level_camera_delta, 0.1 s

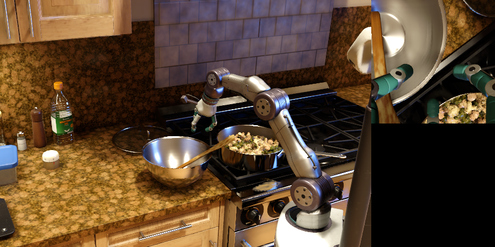R 62 675 1527, -26 93 27, 61 -6 79, 51, tips 0 -32 123, 27 16 123, -28 16 123. Camera 869, 1 40 92, 100 -2 0

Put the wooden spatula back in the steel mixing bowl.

R500513510499513506501t500500500i500500500m500500500
